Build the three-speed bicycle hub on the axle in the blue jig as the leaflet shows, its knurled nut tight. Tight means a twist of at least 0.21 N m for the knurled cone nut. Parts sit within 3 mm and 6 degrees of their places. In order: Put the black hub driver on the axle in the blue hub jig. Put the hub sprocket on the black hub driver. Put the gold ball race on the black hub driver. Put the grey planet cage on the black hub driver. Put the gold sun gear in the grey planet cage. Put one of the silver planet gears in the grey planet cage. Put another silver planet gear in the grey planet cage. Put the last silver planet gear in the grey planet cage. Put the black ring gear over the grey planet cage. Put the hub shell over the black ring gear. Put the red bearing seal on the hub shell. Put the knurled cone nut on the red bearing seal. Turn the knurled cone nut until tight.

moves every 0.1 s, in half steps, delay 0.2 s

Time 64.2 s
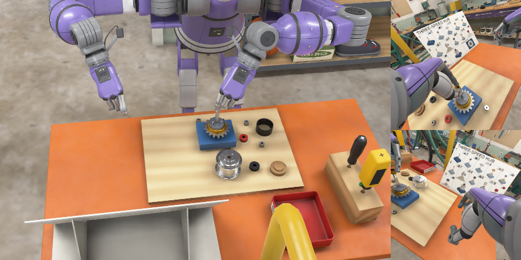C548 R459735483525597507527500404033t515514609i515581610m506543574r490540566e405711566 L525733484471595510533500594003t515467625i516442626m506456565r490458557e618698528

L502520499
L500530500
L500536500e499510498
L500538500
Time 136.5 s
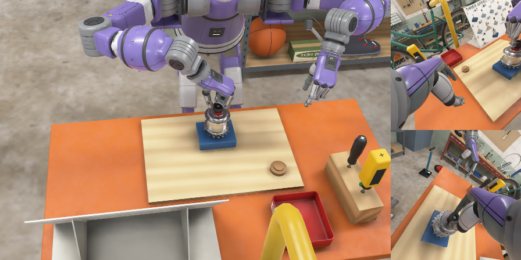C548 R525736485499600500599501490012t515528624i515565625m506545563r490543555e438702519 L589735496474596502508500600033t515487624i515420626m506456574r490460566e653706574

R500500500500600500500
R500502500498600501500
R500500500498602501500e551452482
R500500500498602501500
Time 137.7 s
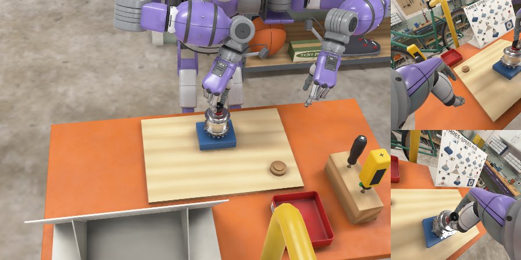C548 R525736485501600500433501426012t515528624i515566626m506545563r490543555e467679515 L589735496474597502508500600033t515487624i515420626m506456574r490460566e653706574

hold
R499502503t502511497i502489497
R499504503500490500500t500504499i500496499
R500504500500452500500t500499500i500501500
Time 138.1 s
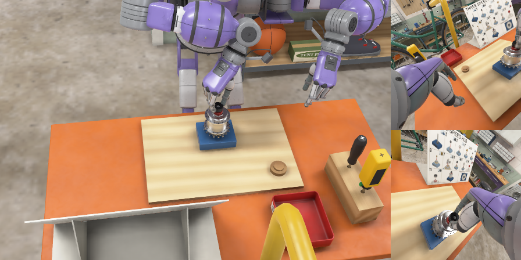C548 R525736485500600500426500433012t515528624i515566626m506545563r490543555e470679515 L589735496474597502508500600033t515487624i515420626m506456574r490460566e653706574

R500504500500412500500t499499500i500501500e427506515
R498502501500390500500t499498500i500501500
R498500501500386500500t499498500i500501500
R500500500500384500500t499496500i500504500m500500502r500499502e396542530
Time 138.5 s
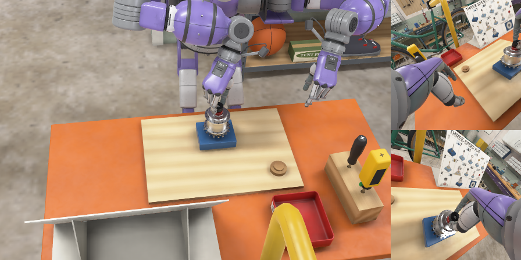C548 R525736485500600500452500412015t516526624i515568626m506545563r490543555e462679516 L589735496474596502508500600033t514487624i515420626m506456574r490460566e653706574

R500500500499388498500m500499506r500499505
R500498500499388498500t500498500i500502500m500498507r500499505e424544531
R500498500499392498500m500499507r500499505
R500498500501398497500m500500505r500499505
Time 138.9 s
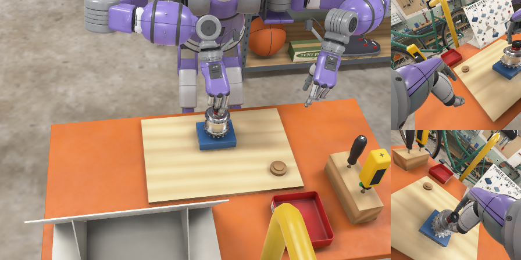C548 R525736485499600501532501405020t515523624i515572626m506544565r490542558e442687521 L589735496474596502508500600033t515487624i515420626m506456574r490460566e653706575

R501498497501400497500m500501503r500499504
R501500497501398497500r500499503e507558478
R499500498499394498500m500500501
R499500498499392498500m500500501
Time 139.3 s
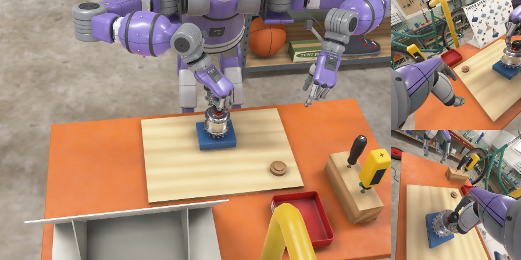C548 R524736485499600500588501453020t515522624i515572626m506543573r490541564e435696523 L589735496474597502508500600033t515487624i515420626m506456574r490460566e653706574

R502500499502390499500r500500501
R503500501502408499500t500505500i500493499
R502500499500452500500
Ri500494500
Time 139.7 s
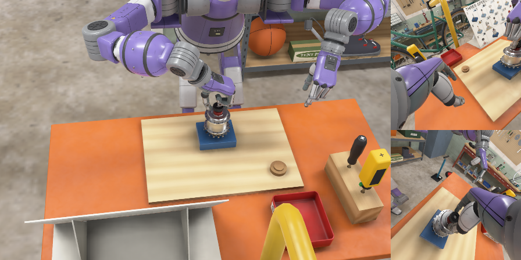C548 R524736485500600500595500530020t515522624i515572626m507543574r490540566e444706515 L589735496474597502508500600033t515487624i515420626m506456574r490460566e653706574

Rt499500500i501500500
Rt500505499i501495499r500500499
R500502500500502500500t501511497i501489497m500500497r500500497
R500500500500522500500t502514496i502486496e479488512
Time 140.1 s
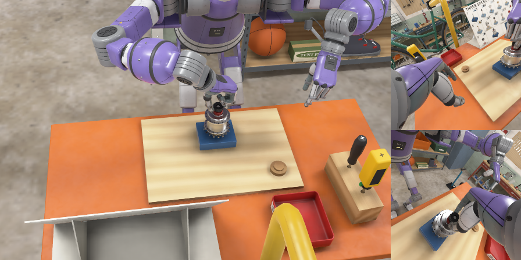C548 R525736485500600500587500549015t515525625i515568626m507543574r490540566e449707512 L589735496474597502508500600033t515487624i515420626m506456574r490460566e653706574

R500500500500566500500m500500497r500500497
R500500500500598500500t502514496i502487496m500500497r500500497
R498500501500610500500t501514497m500500497r500500497
R498500501500608500500m500500497r500500497e452462540
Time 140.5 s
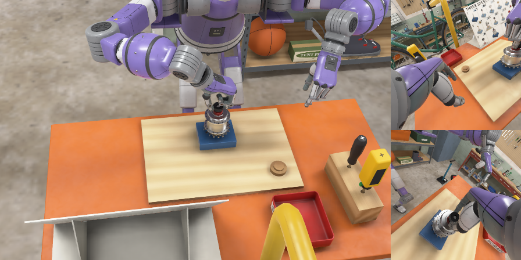C548 R525736485499600500598501520013t515527624i516566625m507543571r490540563e445705515 L589735496474596502508500600033t514487624i515420626m506456574r490460566e653706575

R500500500499606498500
R500500500499604498500t502513497i502486496m500500497r500501497
R500500500500604500500
R500500500498604501500m500500497r500501498e537452489
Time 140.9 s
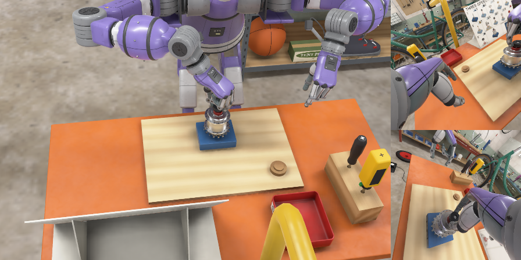C548 R525736485500600501584501445012t515527624i515566625m507543567r490541559e435698523 L589735496474596502508500600033t515487624i515420626m506456574r490460566e653706574

R500500500498606501500
R500500500498610501500m500501498r499501499e579448473
R500500500499614503500
R500500500499616503500
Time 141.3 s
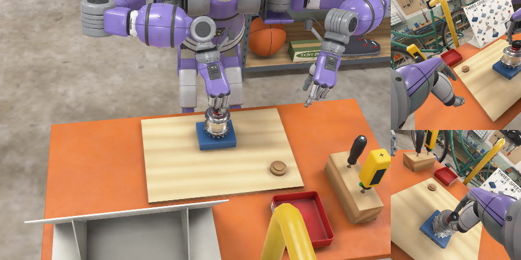C548 R525736485501600501522500403012t515527624i516566625m507543564r490542557e441689521 L589735496474597502508500600033t515487624i515420626m506456574r490460566e653706574

R500500500501614502500e605474474
R501500502501608502500e598474485
R501500502499572503500
R501500502499528503500
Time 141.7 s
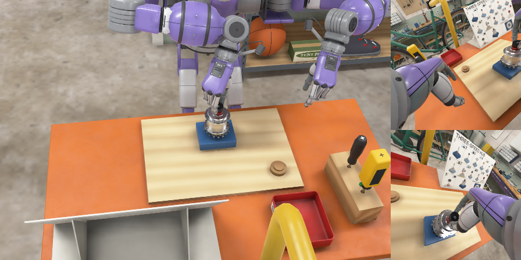C548 R524736485501600501442501418013t515527624i516566625m507544563r489542556e461682515 L589735496474597502508500600033t515487624i515420626m506456574r490460566e653706574

hold
R500500500501500502500
hold
Rt502511497i501489497
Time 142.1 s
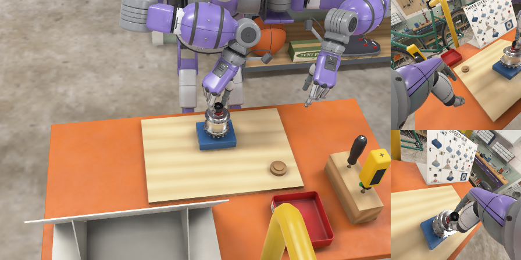C548 R524736485500600500426500433013t516527624i516566625m507544563r489542556e470680514 L589735496474597502508500600033t515487624i515420626m506456574r490460566e653706574

Rt500504499i500496499
R500500500500494500500t500499500i500501500
R500500500500456500500t500499500e465498508
R500500500500414500500t500498500i501501500
